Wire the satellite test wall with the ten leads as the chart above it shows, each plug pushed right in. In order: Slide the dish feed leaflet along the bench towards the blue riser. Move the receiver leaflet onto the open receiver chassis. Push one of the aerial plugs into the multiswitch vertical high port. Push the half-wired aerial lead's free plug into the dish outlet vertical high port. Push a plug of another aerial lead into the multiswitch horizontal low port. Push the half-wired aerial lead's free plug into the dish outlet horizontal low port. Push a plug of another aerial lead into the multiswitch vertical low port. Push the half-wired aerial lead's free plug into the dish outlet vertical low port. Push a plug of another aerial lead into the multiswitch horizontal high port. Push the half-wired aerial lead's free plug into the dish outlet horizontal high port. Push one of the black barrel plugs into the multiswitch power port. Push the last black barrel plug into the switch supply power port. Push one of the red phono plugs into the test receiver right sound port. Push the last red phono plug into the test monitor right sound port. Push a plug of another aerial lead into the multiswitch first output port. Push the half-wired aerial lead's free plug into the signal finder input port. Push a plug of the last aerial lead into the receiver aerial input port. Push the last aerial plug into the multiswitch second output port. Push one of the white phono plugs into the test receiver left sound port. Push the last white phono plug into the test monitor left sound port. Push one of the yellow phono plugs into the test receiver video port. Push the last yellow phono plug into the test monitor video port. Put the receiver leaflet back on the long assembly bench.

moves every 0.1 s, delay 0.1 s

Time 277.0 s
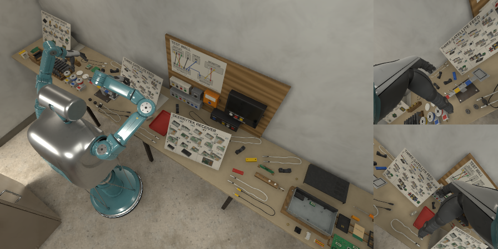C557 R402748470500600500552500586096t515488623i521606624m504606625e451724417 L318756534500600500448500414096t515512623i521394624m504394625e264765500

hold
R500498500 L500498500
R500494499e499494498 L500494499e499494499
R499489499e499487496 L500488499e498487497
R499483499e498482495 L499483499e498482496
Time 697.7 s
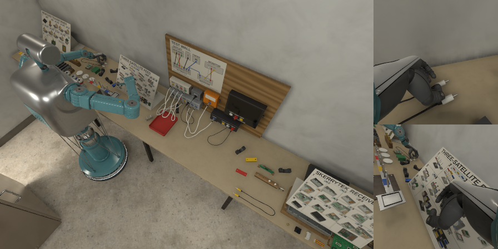C557 R391811530474597500502500600011t518529606i518565607m506544574e423752436 L307854649543589487472500404010t517471606i518435608m506457574e243783577

L502507508t500496500i500505500
L502506506
L501503504t500497500i501505500
Li501505500
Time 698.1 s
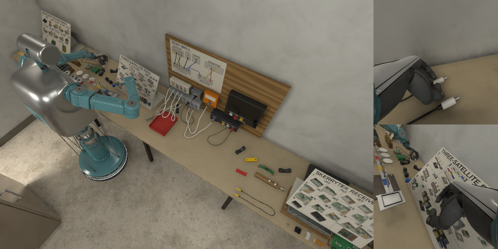C557 R391811530474597500502500600011t518529606i518565607m506544574e423752436 L308857652544589487472500404005t518468606i518439607m506457574e253783577

L500502500t500498501
Lt500498500i500505500
Lt500498499i500503499
Lt501491495i502509494m500500498
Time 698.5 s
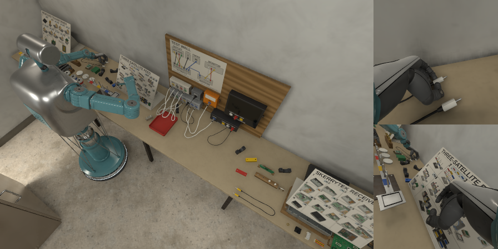C557 R391811529474597500502500600011t518529606i518565607m506544574e423752436 L308857652544589488472500404002t518466606i519443608m506457574e255783577

Lt502484491i503514490m500500497
Lt502483490i503515489m500500497
Lt502482490i503517489m500500497
Lm500500497
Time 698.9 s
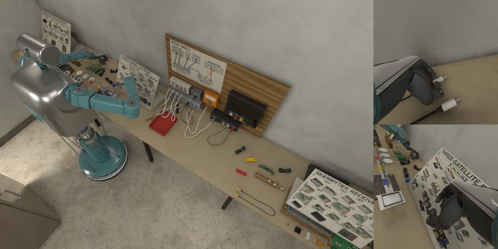C557 R391811529474597500502500600011t518529606i518565607m506544574e423752436 L308857652543589488472500404000t518465605i519444607m506457571e255783577

R499500501 Lm500500497
R491498505500501500500 L499499500m500500497
R481497510499503499500 L499495500
R467494517498505498500 L499487500t502484491i504516489m500500497
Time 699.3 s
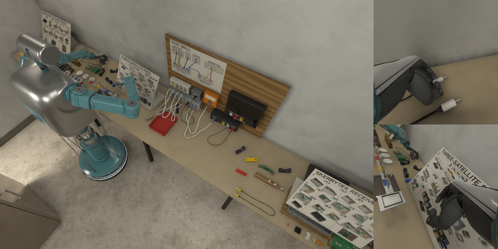C557 R390810530474597500502500600011t518529606i518565607m506544574e423752437 L308857652543589488472500404000t518464605i519444607m506457567e254783577

R455492523498506498500 L497480498500498499500t501488494i502513493m500500497
R454492524499506498500 L493472493500495496500t501492496i502509495
R458493521499506498500 L490466489500492494500t501491496i502510494m500499498
R466494516499505498500 L487458487499491492500t501491496i500509494
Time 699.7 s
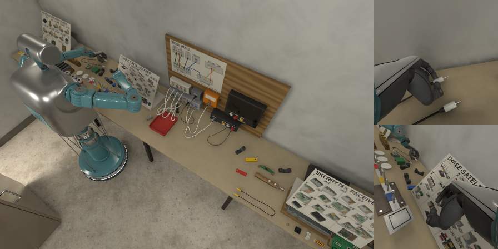C557 R371807540477597500512503599011t518529606i518565607m506544574e422759458 L306847651546588490477502403000t518465606i520444608m506457564e235780577

R477495512499504499500e494503530 L485448486499491489500t501489495i500511493m500499499
R487497507 L484440490498495488500t502487493i500513492
L485436498497502487500t502485492i501514491
L488435504496508487500t503484490i502516489
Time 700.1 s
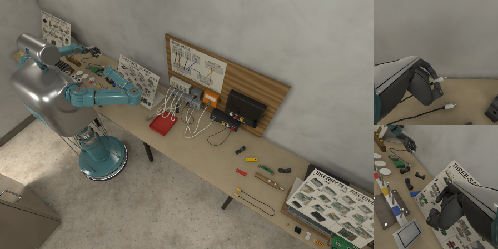C557 R362806544478598500516504599011t518529606i518565607m506544574e420760467 L301828647558581495487503401000t517465606i520444608m506455563e219774575

L491434507495510488500t503482489i504517488
L493433506495510488500
L495432504496508488500
L496433501497506490500
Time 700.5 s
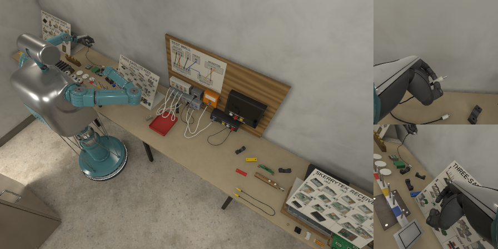C557 R362806544478598500516504599011t518529606i518565607m506544574e420760467 L297800648569570483476500403000t518464606i519444608m506455563e212764576

L497433500497504491500t503484490i504516489
L497433499497503491500t502486492i503514491m500499500
L498434497498502492500t502489494i502511493m500499499
L500434496498501494500t502491495i502510494e501480505
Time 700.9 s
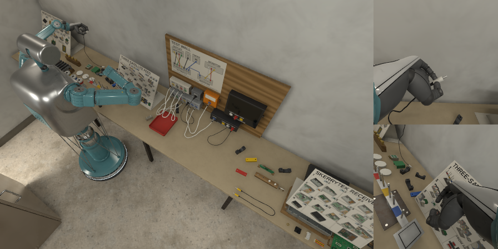C557 R362806544478598500516504599011t518529606i518565607m506544574e420760467 L295767647578557475469500405000t518464606i519444608m506455563e211756578

L501434494498500495500t501493497i500508495e504478507
R500500500 L501434492499500496500t502491496i499509494e505479506
L501435489499499497500t502489494i502511493m500500501
L500436487499498498500t502487493i502512492
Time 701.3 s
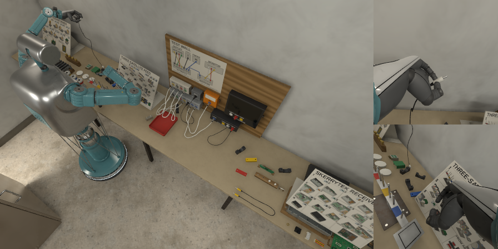C557 R362805544478598500516504599011t518529606i518565607m506544574e420759467 L296741645581552473469500405000t518465606i519444608m506454562e212749580

L499436483500497499500t502485492i502514490
L498438480500496499500t502484491i503515490
L497441478500496500500t503482490i504517488
L496450475500496501500
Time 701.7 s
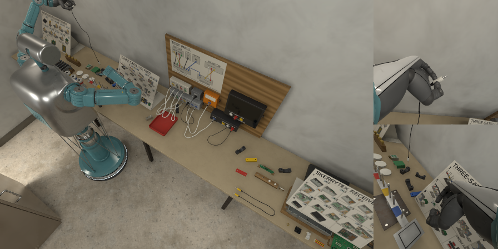C557 R362806544478598500516504599011t518529606i518565607m506544574e420760467 L295714638583550477473500404000t518464606i519444608m506454563e215739582

L496463469500496501500t503481489i504518487
L494476464500497501500
L493486460500497502500
L493491458499497503500e484493490
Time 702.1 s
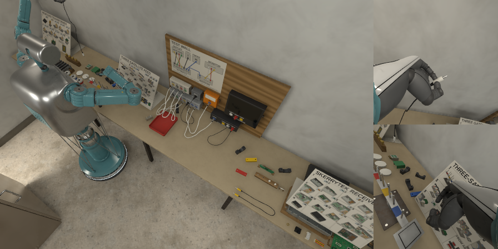C557 R362806544478598500516504599011t518529606i518565607m506544574e420760467 L294697625584551482479500402000t518464606i519444608m506454563e215732582

L493493457499498503500
L493492457499498502500
L493492457500498502500
L493492458500498503500
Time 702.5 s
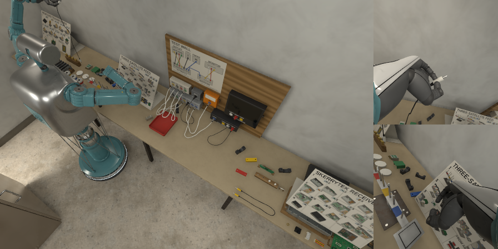C557 R362806544478598500516504599011t518529606i518565607m506544574e420760467 L290693605583554486484498401000t518464606i519444608m506454563e208729577

L493492457499498503500e496488495
L494492458499498503500e499485496
L494493460499497503500e501485497
L495494467499498502500e504487499
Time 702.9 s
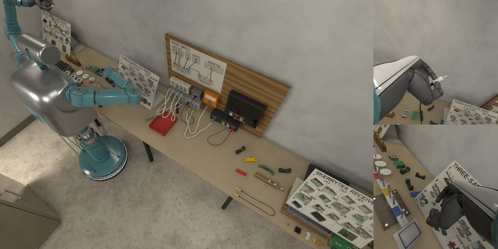C557 R362806544478598500516504599011t518529606i518565607m506544574e420760467 L287690588581557488488498401000t518464606i519444608m506454563e207724576

L496496477
L498497487500500501500
Lt502485492i503515490m500500499
L500500499t502489495i503512493
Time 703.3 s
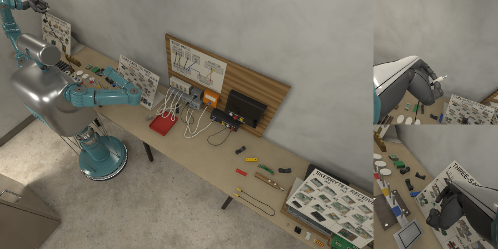C557 R362806544478598500516504599011t518529606i518565607m506544574e420760467 L286688578580559490490497401000t518464606i519444608m506454563e208720576

Lt501492496i502509494
Li502509495
Lt501491496
hold
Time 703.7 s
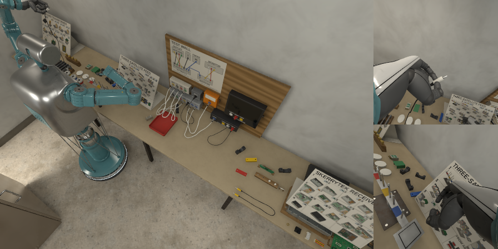C557 R362806544478598500516504599011t518529606i518565607m506544574e420760467 L286688578580559490490497401000t518465606i519444608m506454562e208720576

B500499500
B500497500
B500493500
B500489500
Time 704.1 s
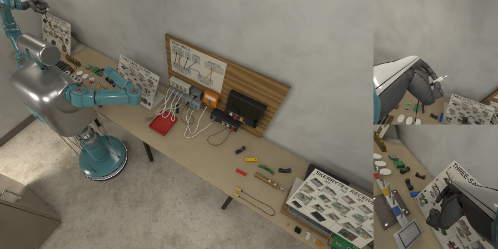C557 R362806544478598500516504599011t518529606i518565607m506544574e420760467 L286688577580559490490497401000t518465606i519444608m506454562e208720575

B500485500
B500482500
B500479500
B500475500
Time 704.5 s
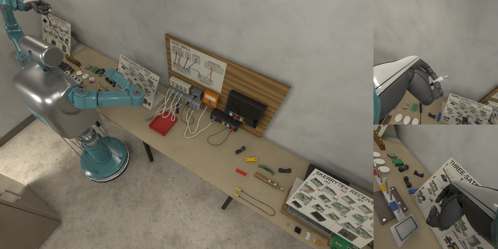C557 R369806540478598500516504599011t518529606i518565607m506544574e427760462 L292688573580559490490497401000t518465606i519444608m506454562e216720570

B500471500
B500468499
B500465499
B500462500
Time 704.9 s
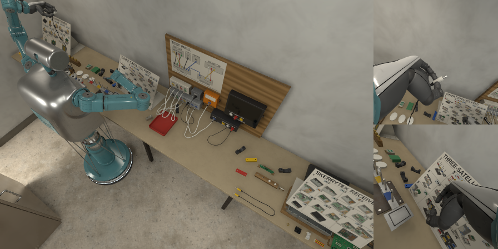C557 R380806532478598500516504599011t518529606i518565607m506544574e439760454 L304688566580559490490497401000t518465606i519444608m506454562e228720563

B500459500
B499456500
B499453500
B500450499
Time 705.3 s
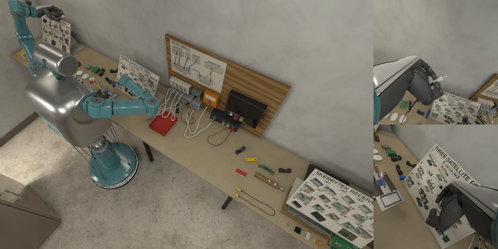C557 R394806523478598500516504599011t518529606i518565607m506544574e451760446 L317689557580559490490497401000t518465606i519444608m506454562e240720555

B500448499
B500445500
B500442500
B500440499
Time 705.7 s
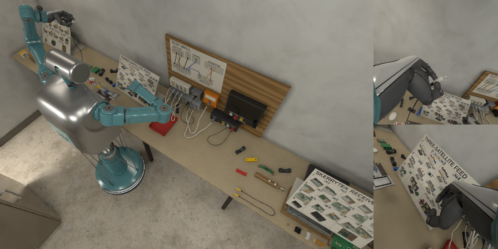C557 R413806510478598500516504599011t518529606i518565607m506544574e471760432 L337689544580559490490497401000t518465606i519444608m506454562e259720542

B500439499
B500437500
B500435500
B500433500
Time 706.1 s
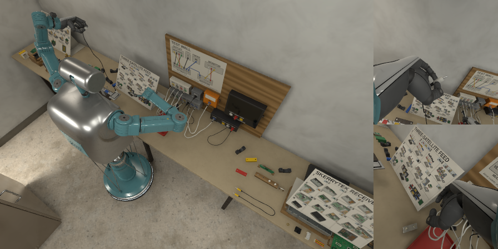C557 R440806493478598500517504599011t518529606i518565607m506544574e500760413 L363689526580559489489497401000t518465606i519444608m506454562e289720523

B499431499
B499430499
B500429499
B500428500
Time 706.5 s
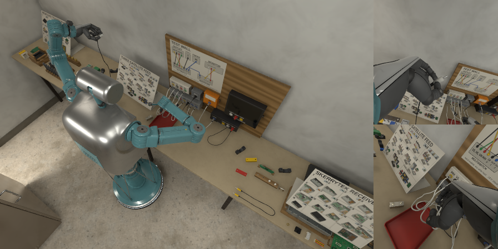C557 R466806475478598500517504599011t518529606i518565607m506544574e526760395 L389688509580559489489497401000t518465606i519444608m506454562e315720505

B500428500
B500427499
B500426499
B500426500
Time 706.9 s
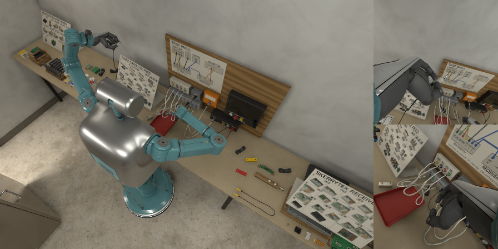C557 R493806456478598500517504598011t518529606i518565607m506544574e553760376 L417688490580559489489497401000t518465606i519444608m506454562e343720487

B500426500
B499427499
B499427499
B500427500
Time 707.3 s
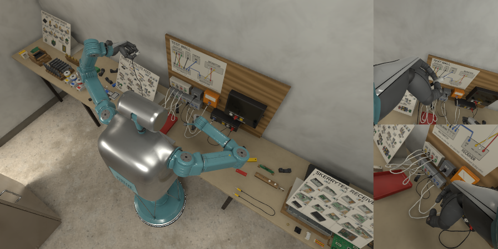C557 R517806440478598500517504598011t518529606i518565607m506544574e574760362 L441688474580559489489497401000t518465606i519444608m506454562e363720473

B500428500
B500429499
B500430499
B500431500
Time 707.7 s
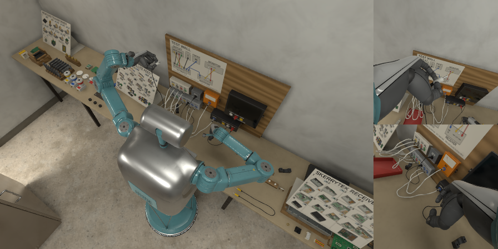C557 R544806422478598500517504598011t518529606i518565607m506544574e601760343 L469688456580559489489497401000t518465606i519444608m506454562e391720455

B500432500
B500434499
B499436499
B499437500
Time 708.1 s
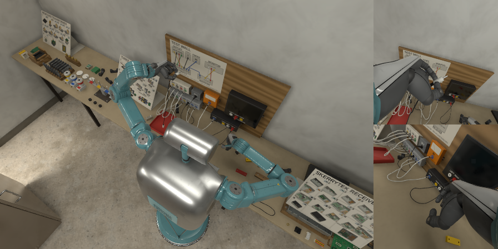C557 R573806402478598500517504598011t518529606i518565607m506544574e632760322 L497688436580559489489497401000t518465606i519444608m506454562e422720434

B500439500
B500442499
B500444499
B500446500
